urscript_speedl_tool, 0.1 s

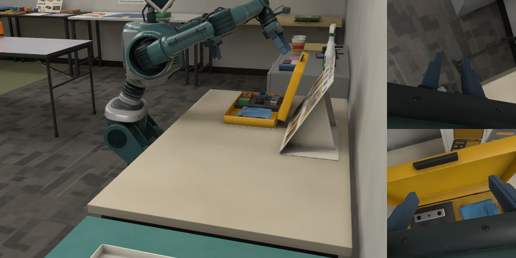R 372 319 1782, 52 82 -23, -33 -6 -94, 108. L 122 451 2350, 30 93 22, 60 -1 -80, 28. Base. Camera 598, 0 35 94, 100 1 0

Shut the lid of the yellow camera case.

speedl(in_tool([0.091, -0.045, 0.001, 0.13, 0.27, -0.03]), a=5) # right
rq_move(4) # right
speedl(in_tool([0.000, 0.000, 0.000, 0.00, 0.00, 0.00]), a=5) # left
rq_move(190) # left
set_base([0.000, 0.000, 0.00])
